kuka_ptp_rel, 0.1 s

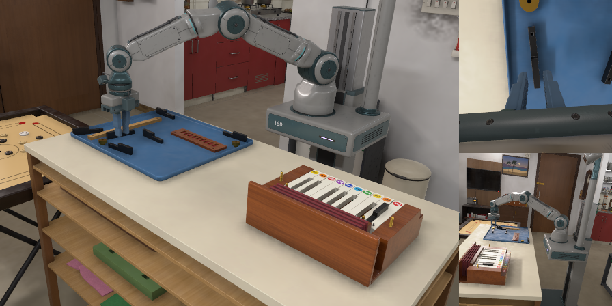R joints 21 60 -12 55 11 65 51, 669 -307 75, 1 -1 -100, -99 -13 -1, 21. Torso joints 523. Base. Camera 1388 765 551, -69 -60 -39, -67 74 4

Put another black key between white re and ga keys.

PTP_REL {A1 0.05, A2 0.98, A3 0.14, A4 0.15, A5 0.08, A6 -1.16, A7 -0.29}
